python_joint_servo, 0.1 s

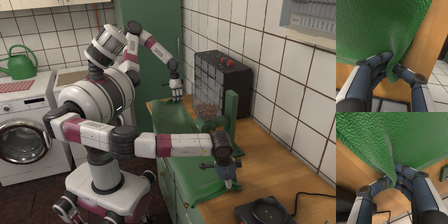R joints 106 7 77 40 -67 -71 -83, 757 -46 907, 11 28 -95, -40 89 22, 2, tips 0 -7 142, 23 11 146, 0 13 146, -23 8 144. L joints 46 139 110 131 -60 -45 -60, 243 524 906, 9 -11 -99, -69 71 -15, 3, tips 0 7 142, 23 -9 144, 0 -14 146, -23 -10 145. Torso joints 153. Camera 920 -773 1640, -44 76 -49, 88 47 -6
right.servo_j([1.850, 0.126, 1.353, 0.703, -1.174, -1.246, -1.443])
right.gripper.move(0.002)
right.move_thumb(0.000, -0.007, 0.142)
right.move_index(0.023, 0.011, 0.146)
right.move_middle(0.000, 0.013, 0.146)
right.move_ring(-0.023, 0.008, 0.144)
left.servo_j([0.798, 2.418, 1.923, 2.287, -1.047, -0.786, -1.051])
left.gripper.move(0.003)
left.move_thumb(0.000, 0.007, 0.142)
left.move_index(0.023, -0.009, 0.144)
left.move_middle(0.000, -0.014, 0.146)
left.move_ring(-0.023, -0.010, 0.145)
torso.move(0.153)

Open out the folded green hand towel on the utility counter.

right.servo_j([1.903, 0.219, 1.334, 0.887, -1.193, -1.195, -1.352])
right.gripper.move(0.000)
right.move_thumb(0.000, -0.001, 0.140)
right.move_index(0.023, 0.006, 0.144)
right.move_middle(0.000, 0.006, 0.144)
right.move_ring(-0.023, 0.005, 0.143)
left.servo_j([0.823, 2.452, 1.954, 2.286, -0.979, -0.883, -1.090])
left.gripper.move(0.001)
left.move_thumb(0.000, 0.001, 0.140)
left.move_index(0.023, -0.006, 0.144)
left.move_middle(0.000, -0.007, 0.144)
left.move_ring(-0.023, -0.006, 0.144)
